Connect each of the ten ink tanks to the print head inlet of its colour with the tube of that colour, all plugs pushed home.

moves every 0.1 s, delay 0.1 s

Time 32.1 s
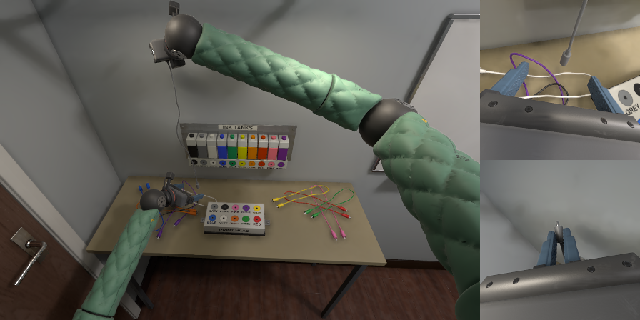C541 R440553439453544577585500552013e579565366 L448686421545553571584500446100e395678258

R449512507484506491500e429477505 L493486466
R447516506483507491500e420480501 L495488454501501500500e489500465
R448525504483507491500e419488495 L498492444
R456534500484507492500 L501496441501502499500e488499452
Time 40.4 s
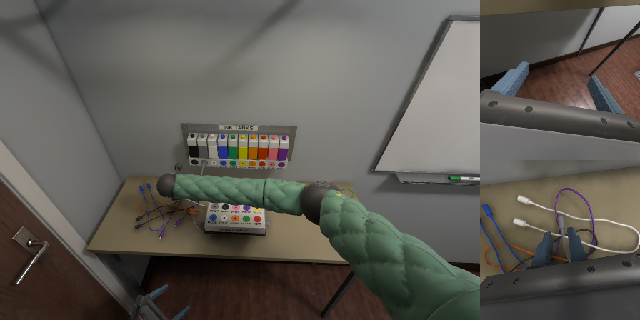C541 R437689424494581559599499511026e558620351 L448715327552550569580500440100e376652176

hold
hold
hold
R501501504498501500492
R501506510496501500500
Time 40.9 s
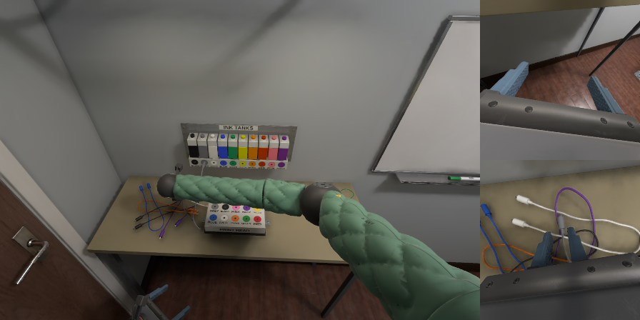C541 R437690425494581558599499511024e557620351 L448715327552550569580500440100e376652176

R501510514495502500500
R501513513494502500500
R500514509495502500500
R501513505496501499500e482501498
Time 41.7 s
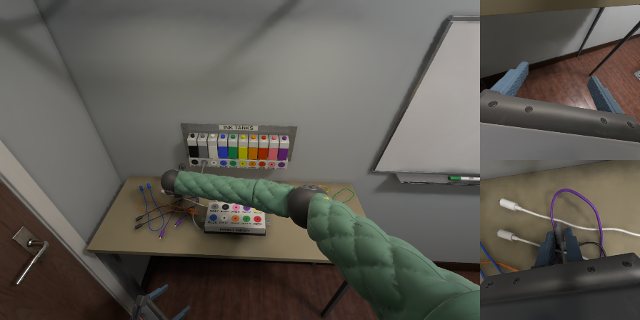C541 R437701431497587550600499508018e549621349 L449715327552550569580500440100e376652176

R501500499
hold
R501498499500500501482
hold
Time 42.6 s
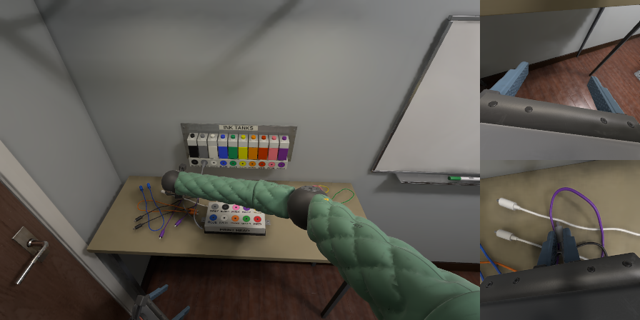C541 R437701431496587550600500508012e549622349 L449715327552550569580500440100e376652176

R502476498498497499500
R503469496495490499500
R504469494491484498500e511481511
R506467494488480497500e511477512
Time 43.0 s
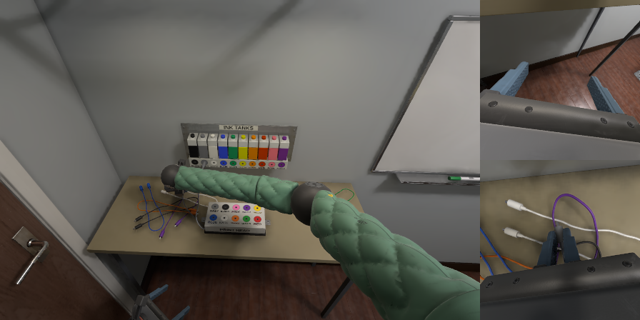C541 R438692430493589544598499518012e555616353 L449715327553550569580500440100e376652176

R507468492486477496500e507477512
R509468492486476495500e504478511
R510467493487476494500e500477510
R511468492488477493500
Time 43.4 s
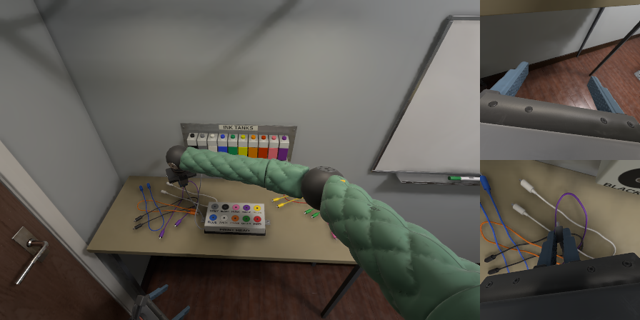C541 R441679428488596523587499549012e559606357 L448715327552550569580500440100e375652176

R513468492489477491500
R516469492490477490500
R517469494490477490500
R519469494491476489500
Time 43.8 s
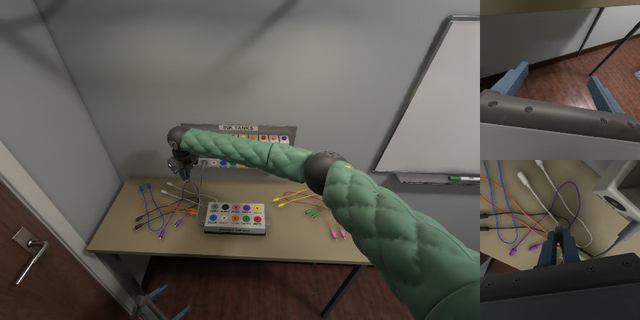C541 R445668425494600507569499572012e559599360 L448715327552550569580500440100e375652176

R520469493492476488500
R522470493494477487500e491472508
R524473493495477487500e494473507
R528476491496477486500e498475506
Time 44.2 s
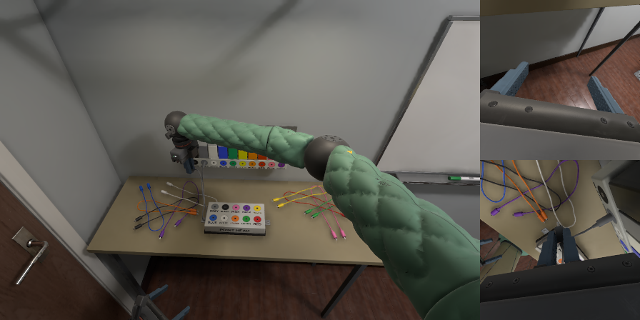C541 R453656423510599496540499592012e558589364 L448715327552550569580500440100e375652175

R530481489496477486500e501479505
R531491487498477486500
R528502485499477486500
R524511484500477486500
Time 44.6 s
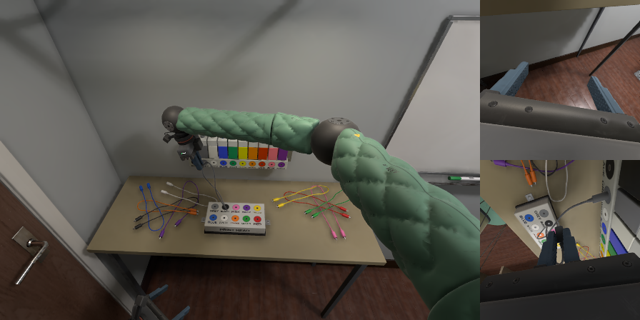C541 R467650418533594500502499600012e563578366 L448715327552550569580500440100e376652175

R518517484501477486500
R514522485503477486500
R511523485504477486500e489494501
R508523487505477488500e488495501
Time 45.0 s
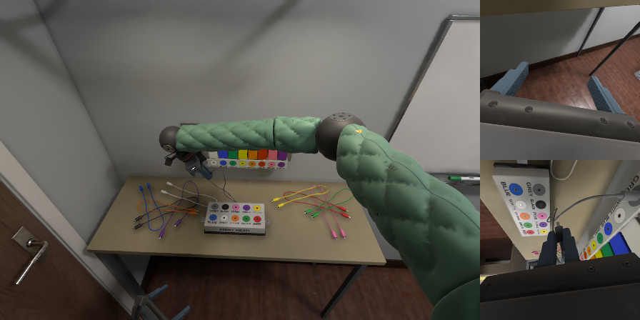C541 R473658412549585517468500595012e562575367 L448715327552550569580500440100e375652176

R506524488506477488500
R505525488507477489500
R503524488508477489500
R501522490508479491500
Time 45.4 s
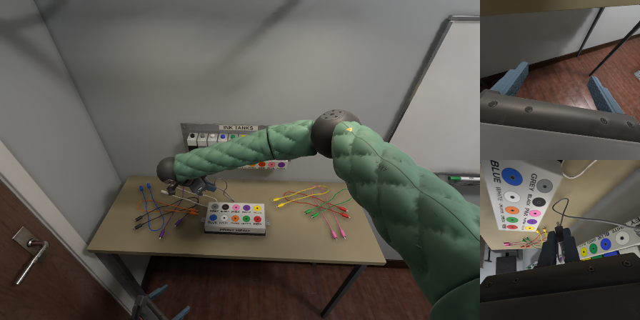C541 R476668408554575539441500581012e560575367 L448715327552550569580500440100e376652176

R500520492508481493500
R500517493507484494500
R499512494506488496500
R499509496504492497500
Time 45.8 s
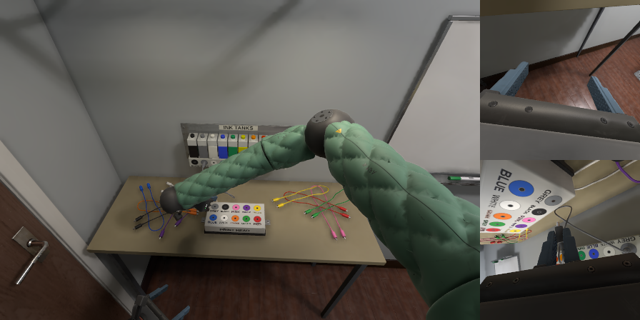C541 R476677405548563562421500561012e556575367 L448715327552550569580500440100e376652176

R501505497502495498500
R501502498501497499500
hold
hold
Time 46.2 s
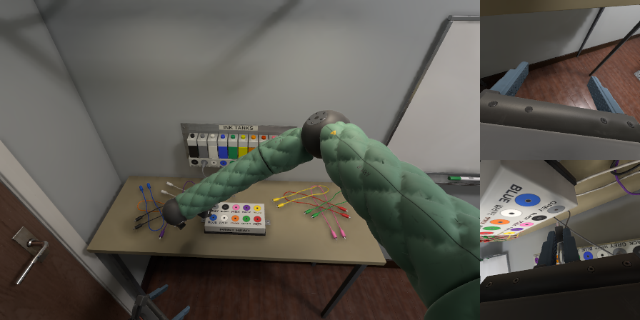C541 R475680404544558568415501553012e554575367 L448715327552550569580500440100e376652176

hold
R501504499497500502500e500504499
R501510500495500504500e503506499
R502510500
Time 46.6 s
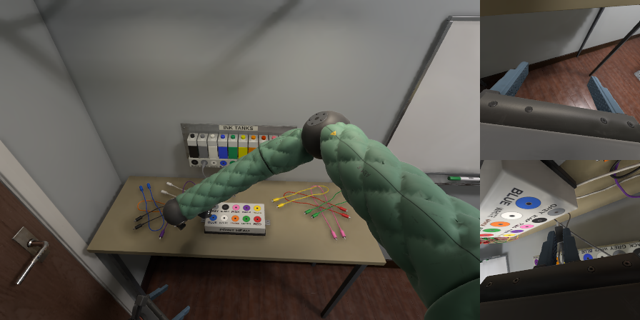C541 R475683404542562566416500554012e555576367 L448715327552550569580500440100e376652176

R502506500499500502500
R501504499
R501505499
R501506498499500500500
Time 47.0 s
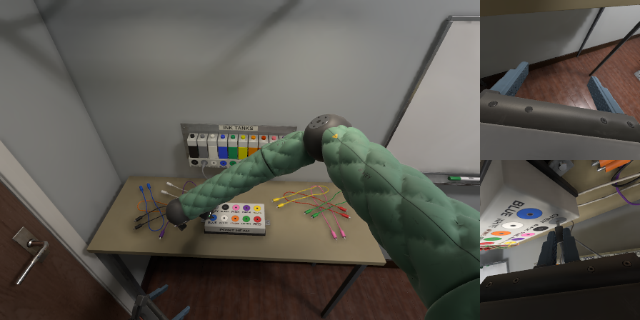C541 R475686404541563566416499554012e556578366 L448715327552550569580500440100e375652176

R501507498
R501508498498500501500
hold
hold
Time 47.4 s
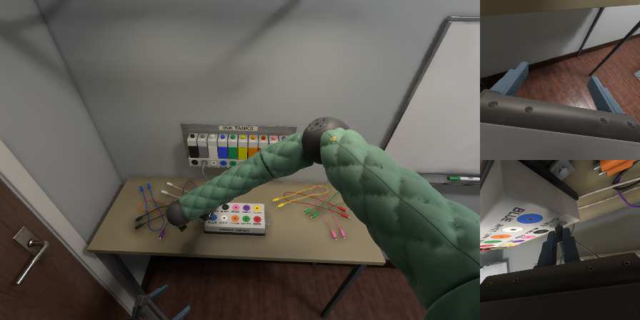C541 R475687405541563565416500554012e555579367 L448715327552550569580500440100e375653177

R502508498
R502511497497500502500
R502512497
R502512497496500502500
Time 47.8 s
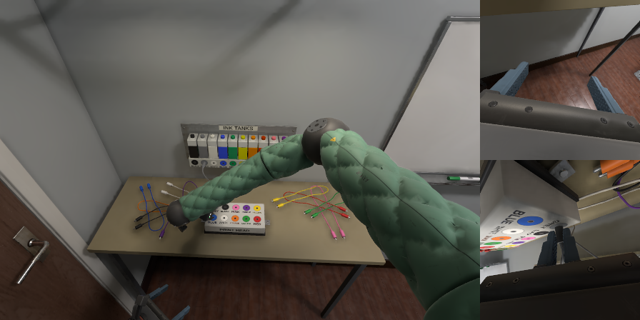C540 R475688405541564565416499554012e555580367 L448715328552550569580500440100e375653177

hold
hold
R503504497498500501500
R503499498500500500500 L502499500
R503498498500500499500 L512498499500501500500
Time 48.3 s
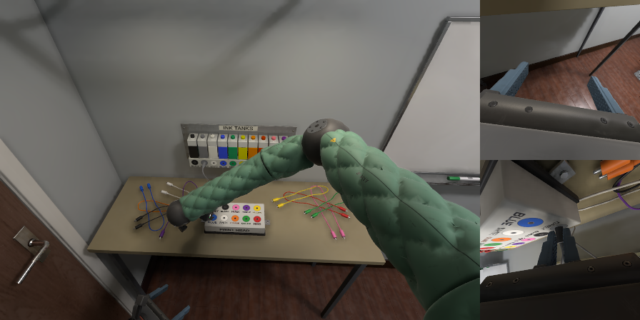C541 R475688405541564565416499554012e556580367 L448715328552550569580500440100e376653177

R503497498500500499514 L524497497500502500500
L536497496500506500500
R502496497 L545498495500510500500
R499491493 L550498495500513500500
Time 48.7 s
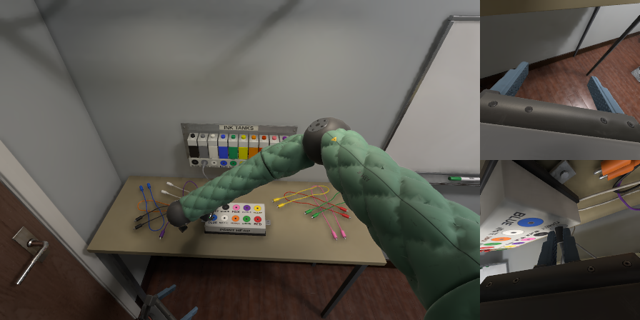C541 R476688404541564565415500553025e556579366 L460715326557550566576500435100e381657179

R495485490 L553499494500515500500
R496479488500500501500e498489502 L555499494500515500500
R500475486498501502500e505485503 L556499494500516500500
R510471481493503504500 L557498494500516500500
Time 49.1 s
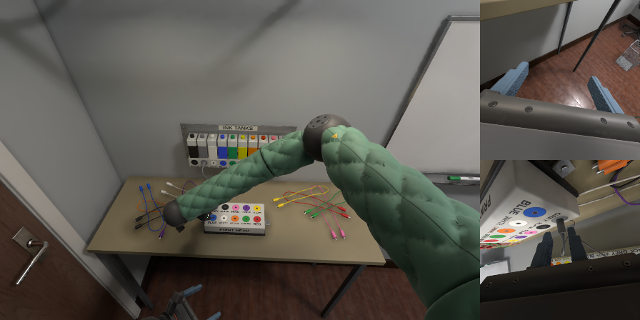C541 R474682400541564565415499553026e557574367 L482715324569550553561500421100e381664191

R520469476488505508500 L556498494500516500500
R533473476485507511500 L556499493500516500500
R543478478483508512500 L555499493500516500500
R550485484483508513500e576497490 L555499494500516500500
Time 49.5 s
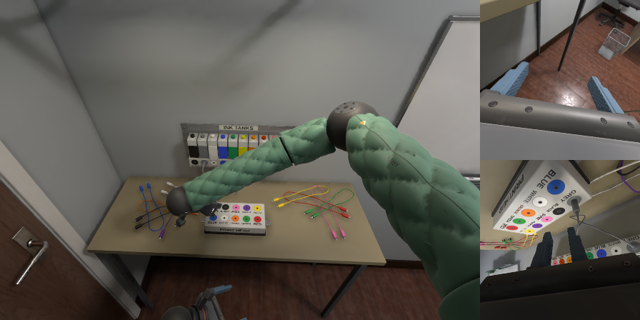C541 R484670391537579549420500560026e580569367 L506715322579550535541500409100e386672206

R552491490483507514500e576498485 L554499494500516500500
R553497496483507515500 L554498494500516500500
R553500501483508515500 L552499493500516500500
R552504506484508515500 L548499494500515500500
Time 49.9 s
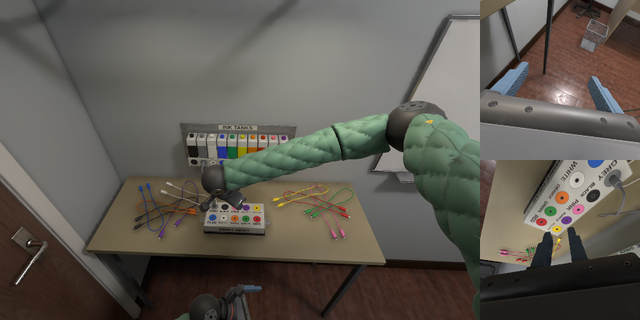C541 R504667388522594525427499568026e612569358 L528714319585550517519500402100e393678223

R551507510485508516500 L544499494500513500500
R549510514485508517500e555514468 L537498495500511500500
R546512516485507517500e545515470 L529498496500509500500
R542513520487507517500 L519499497500506500500
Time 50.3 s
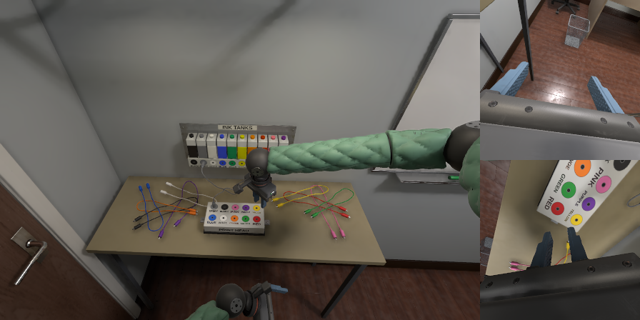C541 R525670393501600501435500576026e636574344 L545715317587550501501500400100e402682236

R539517522487507517500 L511499497500504500500
R535518525488507517500 L504499499
R532519527488507517500
R529520528489507517500
